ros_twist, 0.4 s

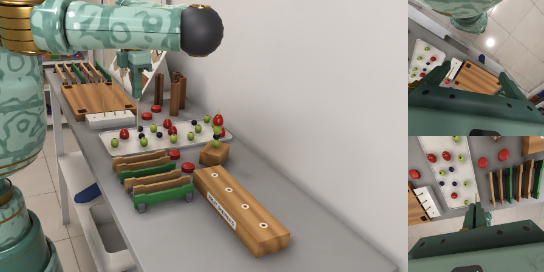R 342 -199 189, 5 -1 -100, -34 -94 -1, 3. L 255 138 282, 0 0 -100, 0 100 0, 110. Base. Camera -282 -969 548, 69 58 -43, 67 -74 8

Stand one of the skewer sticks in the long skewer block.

right_twist: {linear: {x: -0.015, y: -0.239, z: 0.000}, angular: {x: 0.01, y: 0.02, z: 0.00}}
right_gripper: {position: 0.000}
left_twist: {linear: {x: 0.000, y: 0.000, z: 0.000}, angular: {x: 0.00, y: 0.00, z: 0.00}}
left_gripper: {position: 0.110}
cmd_vel: {linear: {x: 0.000, y: 0.000}, angular: {z: 0.000}}
